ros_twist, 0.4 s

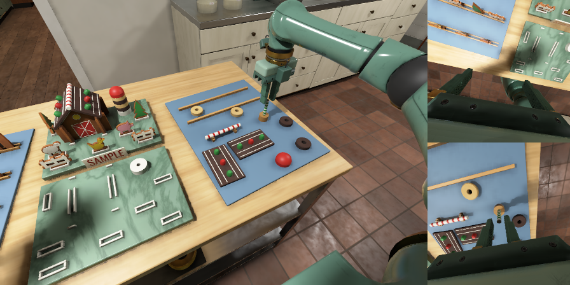R 564 -406 96, -1 1 -100, 6 -100 -1, 24. L 408 331 253, 0 1 -100, 0 -100 -1, 110. Base. Head -25 48. Camera 169 -34 458, 61 -28 -74, -42 -91 0

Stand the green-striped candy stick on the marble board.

right_twist: {linear: {x: 0.000, y: 0.000, z: -0.051}, angular: {x: -0.02, y: 0.01, z: 0.00}}
right_gripper: {position: 0.020}
left_twist: {linear: {x: 0.000, y: 0.000, z: 0.000}, angular: {x: 0.00, y: 0.00, z: 0.00}}
left_gripper: {position: 0.110}
cmd_vel: {linear: {x: 0.000, y: 0.000}, angular: {z: 0.000}}
head: {pan: 0.00, tilt: 0.00}
